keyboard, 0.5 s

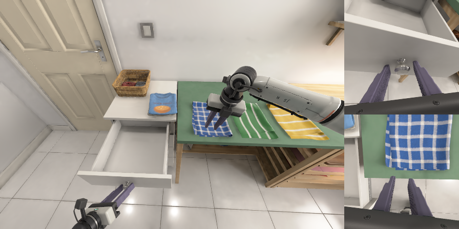R 181 446 372, -12 99 12, 97 14 -19, 30. L -216 662 174, 32 58 75, 89 -45 -3, 54. Base. Head 0 45. Camera 1339, 0 71 71, 100 0 0

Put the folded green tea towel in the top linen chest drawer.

R> a8 f2 l1 z3 L> a6 r30 s18 k3 e2 j2
